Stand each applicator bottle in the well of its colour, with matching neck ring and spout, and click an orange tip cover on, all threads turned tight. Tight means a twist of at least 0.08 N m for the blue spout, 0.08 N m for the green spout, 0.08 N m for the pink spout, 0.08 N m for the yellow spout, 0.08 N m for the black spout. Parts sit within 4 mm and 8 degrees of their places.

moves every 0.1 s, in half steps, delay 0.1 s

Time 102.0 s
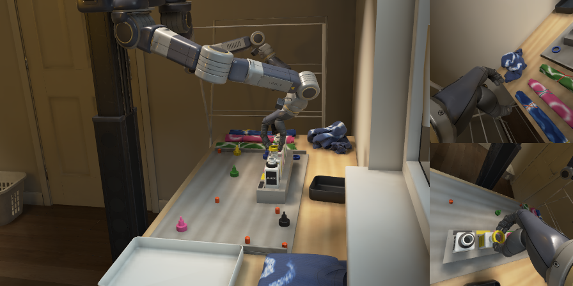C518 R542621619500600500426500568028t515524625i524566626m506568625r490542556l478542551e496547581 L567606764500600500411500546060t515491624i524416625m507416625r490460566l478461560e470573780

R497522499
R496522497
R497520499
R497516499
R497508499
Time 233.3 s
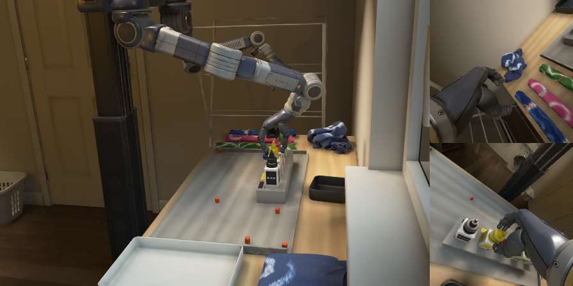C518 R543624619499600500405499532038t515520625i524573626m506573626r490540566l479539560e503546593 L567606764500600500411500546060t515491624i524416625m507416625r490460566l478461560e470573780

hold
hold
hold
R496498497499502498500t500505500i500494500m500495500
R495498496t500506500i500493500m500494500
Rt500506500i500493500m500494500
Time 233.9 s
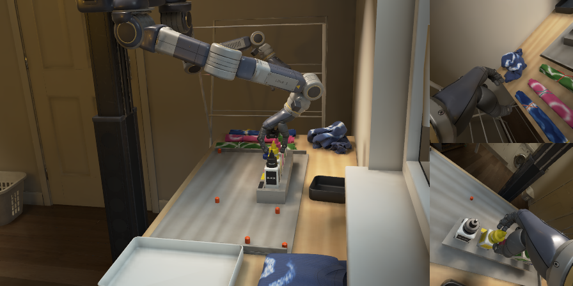C518 R542624619500600500406500533035t515522625i524572626m506572626r490540566l479539560e503546592 L567606764500600500411500546060t515491624i524416625m507416625r490460566l478461560e470573780

R496498497502502499500t500505500i500492500m500494500
Rt500501499i500497499m500494499
Rt501512497i499494498m500495498r500500499l500500499
R497500499t503524492i498490496m499492495r500500497l501500497
R497500499500502500500t504533488i497485495m499488494
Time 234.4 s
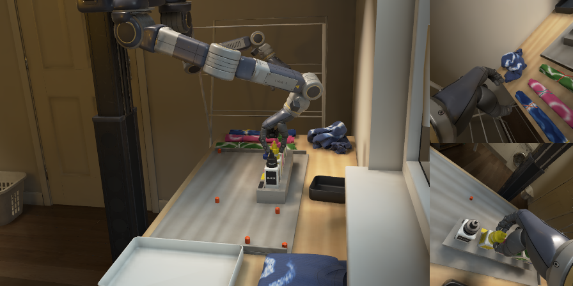C518 R542624619500600500406500534025t515525625i524565626m506565626r490540566l479539560e502546591 L567606764500600500411500546060t515491624i524416625m507416625r490460566l478461560e470573780

R497498499500514500500t504531489m499487494r500500497l501501497
R497498499500532500500r500500497l501500497
R496500497499562498500i498484495r500500497l500500498e472508454
R496500497499592498500t504529489r500500497l500500498
R496498497502604499500e430518417
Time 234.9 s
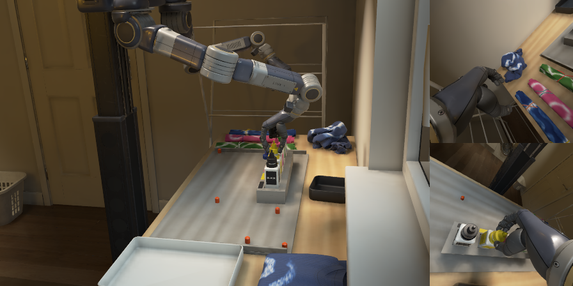C518 R542624619500600499418501557022t514528624i524565626m505565625r490540561l479539555e499548586 L567606764500600500411500546060t515491624i524416625m507416625r490460566l478461560e470573780

R496498497502606499500r500501497l500501498
R496500497500606500500e413520427
R497498499500606500500
R497498499500600500500r499501499l500501499e419506447
R499500498499594498500
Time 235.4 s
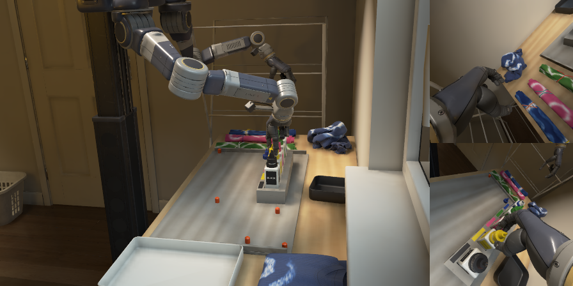C518 R542624619499600499504501600022t514528624i525565626m505565625r491541557l479540552e476553565 L567606764500600500411500546060t515491624i524416625m507416625r490460566l478461560e470573780

R499500498499584498500e457478468
R499498498502572499500r500501499l500501499
R497500499502566499500e482486487
R496500502500564500500e470530499
R496500502500564500500e462564513
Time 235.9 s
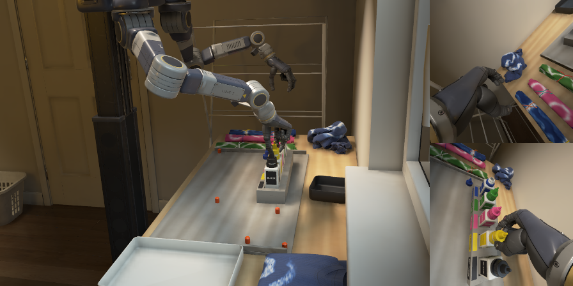C518 R542624619500600500572501570022t514528624i525565626m505565625r490542556l478542551e465549557 L567606764500600500411500546060t515491624i524416625m507416625r490460566l478461560e470573780

R499500498500570500500
R499500498500576500500
R499498498497588499500
R498498496497600499500
R499500498498606501500e525574584
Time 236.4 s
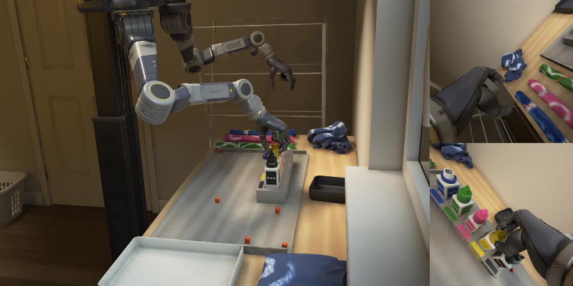C518 R542624619499600501600500507022t514528624i525565626m505566625r490542556l478542551e456570565 L567606764500600500411500546060t515491624i524416625m507416625r490460566l478461560e470573780

R499502498498608501500t506529489i496484494r500501500
R496502497498608501500e563536584
R495502498498606501500
R496502500496576502500
hold
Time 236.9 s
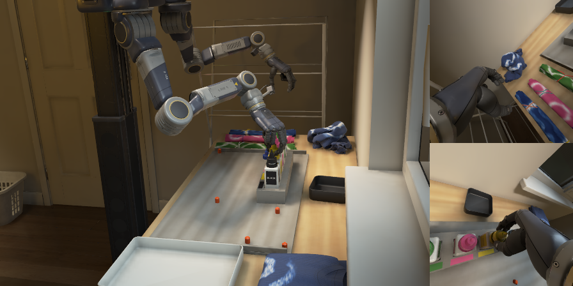C518 R542624619501600501560500420022t514528624i523565625m505565625r490543556l478542551e467584588 L567606764500600500411500546060t515491624i524416625m507416625r490460566l478461560e471573780

R496498497498506501500
hold
hold
R497500499
Rt504526491i498485495m500489496
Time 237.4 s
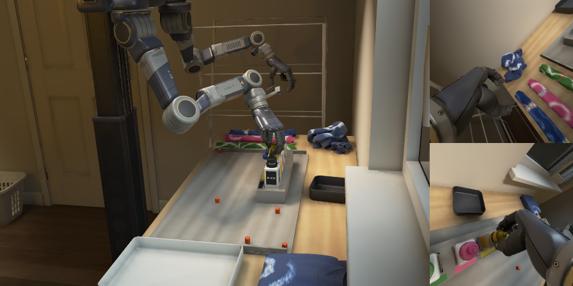C518 R542624619500600500548500412022t515528624i523565625m505565625r490543556l478542551e470584591 L567606764500600500411500546060t515491624i524416625m507416625r490460566l478461560e470573780

Rt501512497i499493498m500495498
Rt500499500i500501500m500501500
Rt500498500i500502500m500502500
R497498499502498499500t500498500i500503500m500503500
R499500498502466499500t501497500i500503500m500503500e479496472
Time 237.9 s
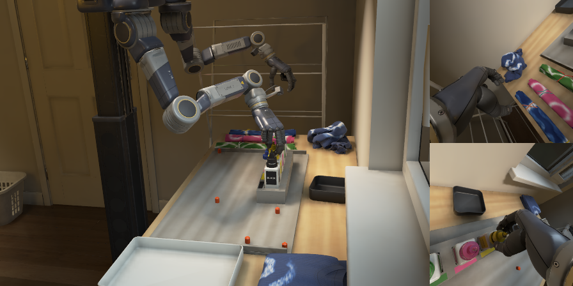C518 R542625619500600500548500412027t514526624i524567626m505567625r490543556l478542551e470584591 L567606764500600500411500546060t515491624i524416625m507416625r490460566l478461560e470573780

R499500498500422500500t501494500i500505500m500505500r500499502l500499501
R498498496500398500500t500496500m501503500r500500504l501498505e435482425
R496498497500392500500t500498500m501502500r500499503l500499504e441462416
R496498497500390500500r500498506l501498504
R498500501503390501500r500498505l501498503e480422413
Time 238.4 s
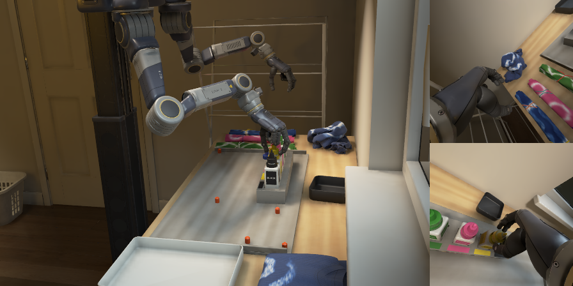C518 R542625619499600499593500463037t515521624i524573626m506572625r490542559l478540555e458580576 L567606764500600500411500546060t515491624i524416625m507416625r490460566l478461560e470573780

R498500501503402501500r500500503l501499503
R499498498502418499500r500500502e524406441
R499498498502426499500r500500502l500500501
R499496498502432499500l500500501
R501496497502436499500l500500501
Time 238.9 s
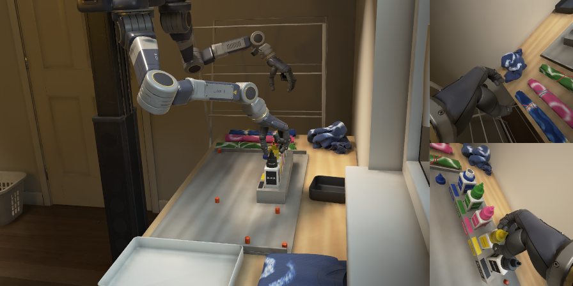C518 R542625619499600499591501542037t515521624i524573626m506573625r490541565l479539558e460557558 L567606764500600500411500546060t515491624i524416625m507416625r490460566l478461560e471573780

R502496499500434500500
R501496502502430499500
R499498503502426499500
R498500501500412500500
R498500501500396500500
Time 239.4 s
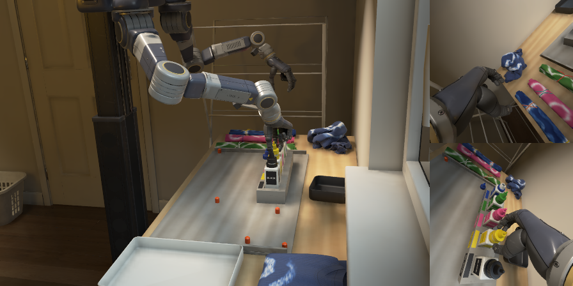C518 R542625619500600499547501588037t515521624i524573626m506573625r490541566l479539559e468554560 L567606764500600500411500546060t515491624i524416625m507416625r490460566l478461560e470573780

R498498501500390500500e596486561
R498498501500390500500
R497498499500392500500e594474582
R496498500500392500500
R495498498500390500500
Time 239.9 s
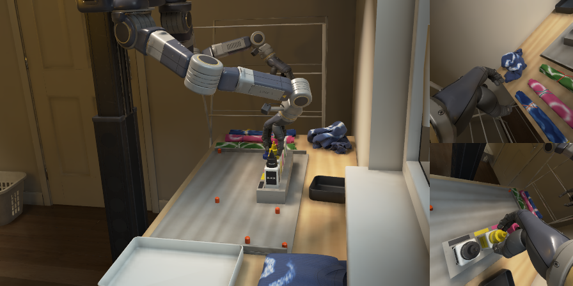C518 R542625619500600500445500583037t515521624i524573626m506573625r490541566l479539559e491551577 L567606764500600500411500546060t515491624i524416625m507416625r490460566l478461560e470573780

R496498497498400501500e553476581
R498498496497442499500
R498498496499480498500
hold
hold
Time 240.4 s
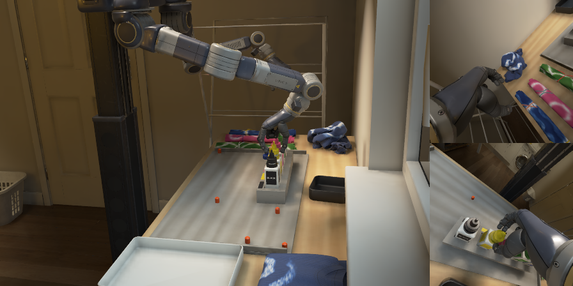C518 R542624619500600500405500530037t515521624i524573626m506573625r490541566l479539559e502547592 L567606765500600500411500546060t515491625i524416625m507416625r490460566l478461560e470573780

hold
Rt500501500i500498500m500499500
R497502499498502501500t500505500i500494500m500495500
R497502499i500494500
Rt500505500i500494500m500495500
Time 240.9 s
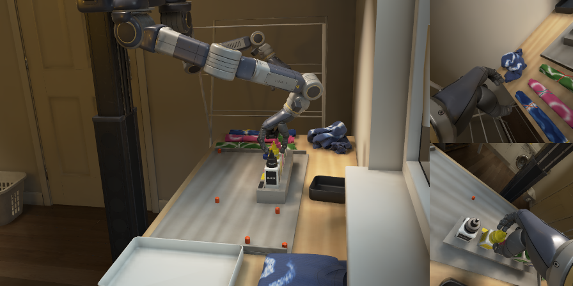C518 R542624619500600500405500530036t515521624i524572626m506572625r490541566l479539559e502547592 L567606764500600500411500546060t515491624i524416625m507416625r490460566l478461560e470573780

Rt500504500i500494500m500495500
R497500499500502500500t500499500i500499500m500495500
R497500499t500501500i500497499m500499500
Rt501513497i499493498m500496498r500500499l500501499
R497500499500502500500t503525493i498488497m500492496r500500497l501500498
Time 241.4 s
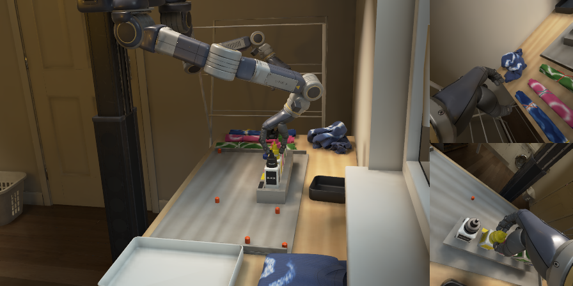C518 R542625619500600499405500531027t515524625i524565626m506565626r490541566l479539559e503547593 L567606764500600500411500546060t515491624i524416625m507416625r490460566l478461560e470573780

R496500497500514500500t503527491i498486496m500489495l501500497
R496498497500532500500t503526491i498486495r500500497l501501497
R496498497502564499500t503526491i497484495m499488495r500500497l501500497
R497500499501592497500m499487495r500500497l500500498e452518428
R496500497500604500500t503528490i497484495r500500497l500500498
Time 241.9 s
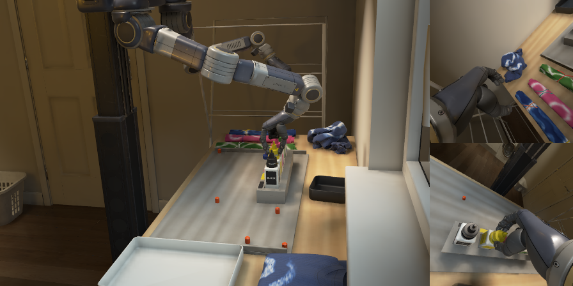C518 R542625619499600499417500555022t515527624i524564626m506565625r490541562l479540555e499549587 L567606764500600500411500546060t515491624i524416625m507416625r490460566l478461560e470573780

R496500497500606500500t503529489i498483494m500486494r500500497l500500498e421522419
R499500498500606500500l500501498
R499500498500606500500i497483494r499501498e408518435
R497500499499604498500
R496500497499598498500e425498455
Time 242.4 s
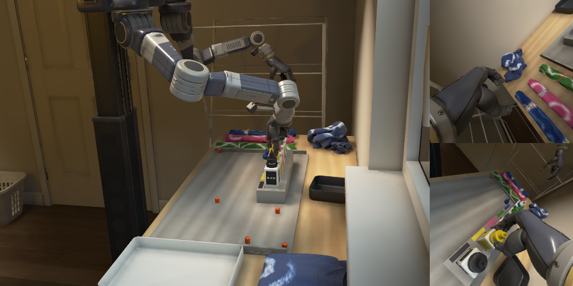C518 R542625619499600499492500600022t514528624i525564626m506565625r491541558l479540552e477554566 L567606764500600500411500546060t515491624i524416625m507416625r490460566l478461560e470573780

R496500497502588499500t504529489r500501499l500501499
R499500498502576499500
R497500499500568500500e473498487
R496500500500566500500e462542506
R496500502500568500500e459568521
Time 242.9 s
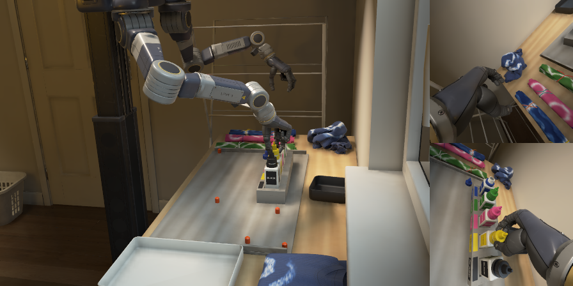C518 R542625619499600500568500573022t515528624i524564626m506564625r490542557l478541551e463553558 L567606764500600500411500546060t515491624i524416625m507416625r490460566l478461560e470573780

R497500499500576500500
R499500498498582501500
R501500497498592501500
R501500497497602499500
R499500498497608499500e529568591
